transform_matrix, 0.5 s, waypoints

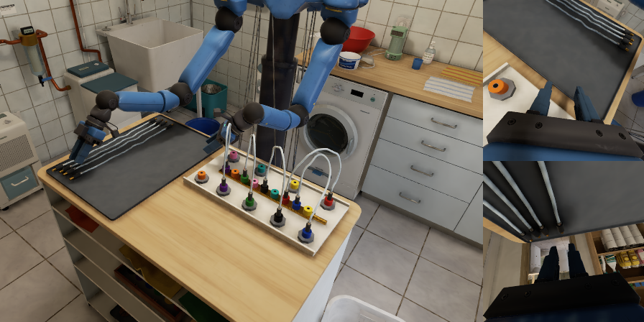R 694 -609 79, 63 -31 -71, 44 90 0, 21. L 494 -193 72, 4 -70 -71, -100 -6 0, 44. Base. Camera 1554 90 820, -79 -12 -60, -18 98 5
right matrix: -0.636 0.442 0.632 0.694 0.316 0.897 -0.309 -0.609 -0.704 0.003 -0.711 0.079; gripper: 0.021
left matrix: 0.045 -0.998 0.042 0.494 -0.709 -0.061 -0.703 -0.193 0.704 0.002 -0.710 0.072; gripper: 0.044
base: 0.000 0.000 0.000

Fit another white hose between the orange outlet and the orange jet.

right matrix: -0.641 0.430 0.636 0.703 0.301 0.903 -0.307 -0.613 -0.706 -0.005 -0.708 0.023
left matrix: 0.045 -0.998 0.043 0.494 -0.709 -0.062 -0.702 -0.193 0.704 0.001 -0.710 0.073
